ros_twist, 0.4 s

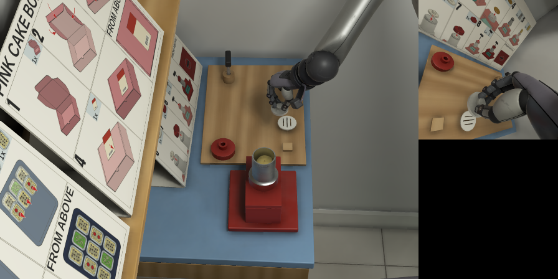R 425 -273 138, 0 0 -100, 69 -72 0, 9, tips 12 28 105, 20 49 106, 5 50 105, -9 35 48. Base. Camera 615 860 1352, -1 -65 -76, -100 7 -4

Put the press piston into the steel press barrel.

twist: {linear: {x: 0.061, y: 0.180, z: 0.110}, angular: {x: 0.01, y: 0.01, z: 0.35}}
gripper: {position: 0.000}
thumb: {thumb_x: 0.000, thumb_y: 0.000, thumb_z: 0.000}
index: {index_x: 0.000, index_y: 0.000, index_z: 0.000}
middle: {middle_x: 0.000, middle_y: 0.000, middle_z: 0.000}
ring: {ring_x: 0.000, ring_y: 0.000, ring_z: 0.000}
cmd_vel: {linear: {x: 0.000, y: 0.000}, angular: {z: 0.000}}
